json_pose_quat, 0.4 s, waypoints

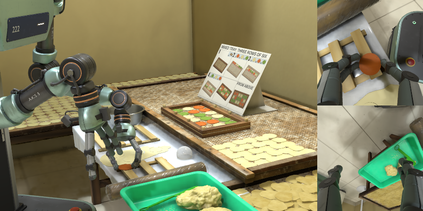R 452 -260 229, 20 0 -98, 0 100 0, 126, tips 0 -75 146, 12 74 147, -12 74 147. L 336 165 29, 18 -47 -87, -98 -17 -11, 48, tips 0 33 145, 12 -32 147, -12 -33 147. Base. Camera 885 -1208 653, -28 92 -27, 96 28 -5
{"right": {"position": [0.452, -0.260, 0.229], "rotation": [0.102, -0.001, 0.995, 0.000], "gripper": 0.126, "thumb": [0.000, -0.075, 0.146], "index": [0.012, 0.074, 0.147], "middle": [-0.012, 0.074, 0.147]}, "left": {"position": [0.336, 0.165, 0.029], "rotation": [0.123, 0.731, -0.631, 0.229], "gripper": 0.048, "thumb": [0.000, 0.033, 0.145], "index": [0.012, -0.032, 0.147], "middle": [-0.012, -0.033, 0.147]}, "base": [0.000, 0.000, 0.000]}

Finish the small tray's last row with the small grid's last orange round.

{"right": {"position": [0.452, -0.259, 0.229]}, "left": {"position": [0.337, 0.165, 0.036], "gripper": 0.031, "thumb": [0.000, 0.027, 0.145], "index": [0.012, -0.027, 0.146], "middle": [-0.012, -0.027, 0.146]}}
